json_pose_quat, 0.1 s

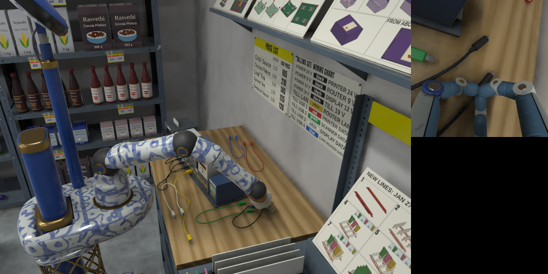R 663 -204 858, 49 45 -75, 86 -38 33, 1, tips 0 -9 132, 5 3 130, -7 6 133. Base. Camera -45 -1135 1790, 37 80 -46, 90 -43 -2
{"arm": {"position": [0.663, -0.204, 0.858], "rotation": [0.037, -0.753, -0.555, -0.351], "gripper": 0.001, "thumb": [0.000, -0.009, 0.132], "index": [0.005, 0.003, 0.130], "middle": [-0.007, 0.006, 0.133]}, "base": [0.000, 0.000, 0.000]}

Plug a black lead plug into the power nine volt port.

{"arm": {"gripper": 0.000, "thumb": [0.000, -0.002, 0.128], "index": [-0.001, -0.001, 0.126], "middle": [0.003, -0.001, 0.125]}}
